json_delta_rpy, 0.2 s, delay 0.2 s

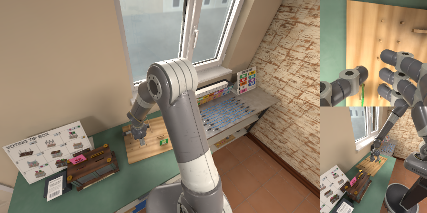R 504 205 194, 11 3 -99, 97 23 12, 16, tips 0 -20 175, 30 18 178, 0 18 178, -30 18 178. Base. Camera 21 144 964, 71 -11 -70, -15 -99 0

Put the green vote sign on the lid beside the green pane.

{"arm": {"position": {"x": 8.4, "y": -48.0, "z": -15.8}, "rotation": {"roll": 0.0, "pitch": 0.0, "yaw": -0.8}, "grip": 0.11}}
